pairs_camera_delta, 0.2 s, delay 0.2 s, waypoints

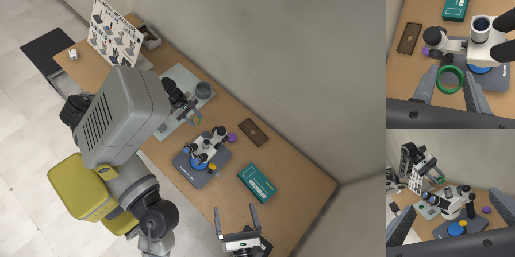R 134 265 784, -13 -87 48, 99 -8 12, 110. L 12 -36 1011, 53 55 64, -71 71 -2, 37. Base. Camera 1170, 7 -43 -90

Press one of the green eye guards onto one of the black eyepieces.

R: position x=+0 y=+0 z=+0 rotation rx=-0.2 ry=+0.1 rz=+0.0 | L: position x=+1 y=+27 z=-41 rotation rx=+2.3 ry=+4.4 rz=+8.1 grip=-10 | base forward=+0 left=+0 turn_left=+0.0
